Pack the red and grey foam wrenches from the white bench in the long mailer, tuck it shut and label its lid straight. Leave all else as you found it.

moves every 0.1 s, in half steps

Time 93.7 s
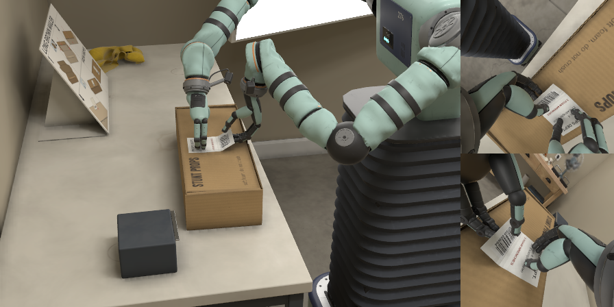C529 R485677582499600499500499400024t513522605i518558605m504558605e525599653 L502674586423564493437424485021t513476604i518439605m503445605e564655539

Li500506501m500499500
Lm500501500
Li500502500m500501500
Rt502497501
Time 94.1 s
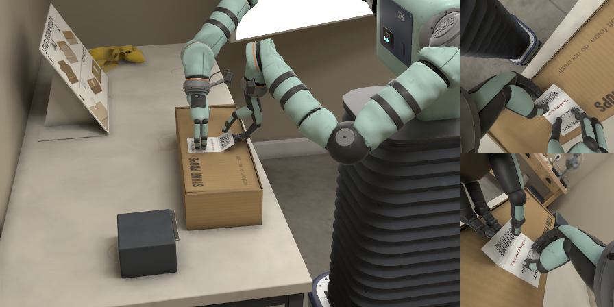C529 R485678582500600499500499400025t515520604i518558605m503558605e525599653 L502674586423564493437423485018t513476604i518445606m504445605e564655538

Rt499504499i500497499m500499500
Rt499510498i500494498m500497499
Rt499513497i500492498m500496499 L508496500
L515496501
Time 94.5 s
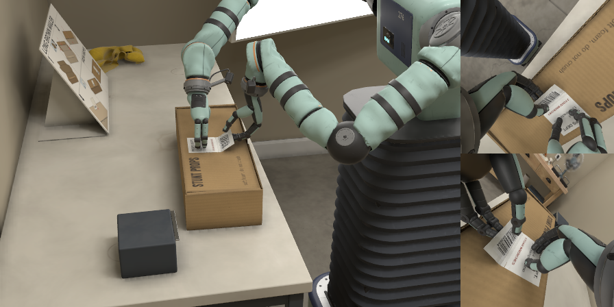C529 R485678582500600499500499400018t514523604i518552604m503556604e525599653 L503674586423564493438423485018t513476604i518445605m504445605e564655538

Rt500510498 L516498501e506506501
Rt500503500i500501501 L518498500
Rt499498501i500503501m500502501 L519498502
Rt499495502i500505502m500503502 L517498503
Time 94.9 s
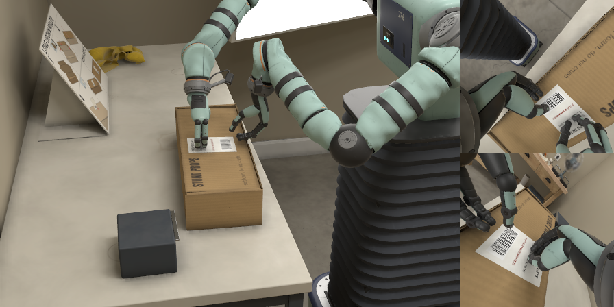C529 R485678582500600498500498400008t514531602i518549603m503553603e525600653 L506674586423564493438423485018t513476604i518445605m504445605e566656537

Rt499494502 L511498502
Rt499493502i500506502m500503502 L504498499
Rt499493502m500504502
hold
Rt499493501i500506501
hold
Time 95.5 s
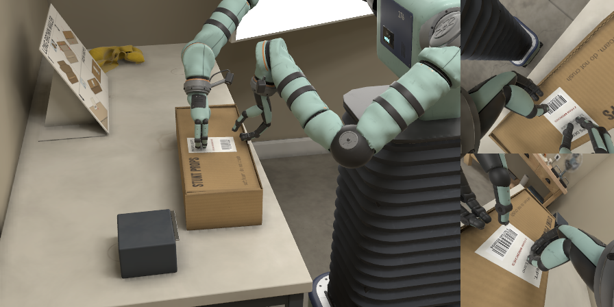C529 R485678582500600498500498400010t514530603i517552604m503553604e525600654 L508674586423564493437423485018t513476604i518445605m504445605e566656537

Rt499493501
Rt499494502
hold
hold
L515486491t500506500i500494500m500494500
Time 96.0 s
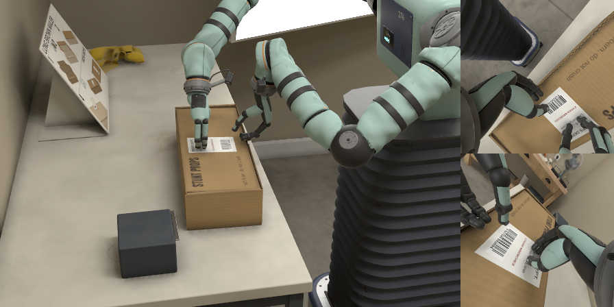C529 R485678582500600498500498400014t513528603i517555604m503554604e525600653 L508673586423564493437424485018t513476604i518445605m504445605e566656537

L528476478498500502500t500511500i500489500m500489500e498478460
Rt499494501 L528470456495500507500e504470438
R504508501 L522466437493500514500
R515508501 L518464425491500518500
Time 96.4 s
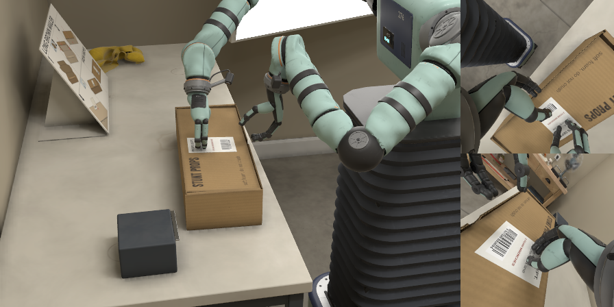C529 R485678582500600498500498400014t513528603i517555604m503554604e525599654 L513667577419559492442419487038t513486604i518435605m504435605e568651525

R529508502 L515466420489502518500
R538508505 L512464418489502518500e544498444
R540510506 L508464419491500516500e546500452
R538510507 L508464425494498511500e542494457
